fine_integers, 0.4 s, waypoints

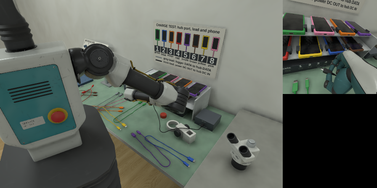R 299 -532 837, 37 -12 -92, -27 -96 2, 1, tips 18 35 106, 18 57 108, 7 46 62, -10 43 56, -22 42 51. Base. Camera -510 -87 1442, 77 -36 -52, -45 -89 -4
29890,-53155,83710,29827,-3955,5920,135,1839,3472,10606,1848,5656,10788,675,4559,6212,-1006,4341,5558,-2187,4193,5084,0,0,0

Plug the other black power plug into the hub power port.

29750,-53252,83775,29825,-3945,5926,0,1918,4217,10212,1990,4874,10308,677,4570,6214,-1019,4371,5532,-2148,4191,5087,1498,1204,-321
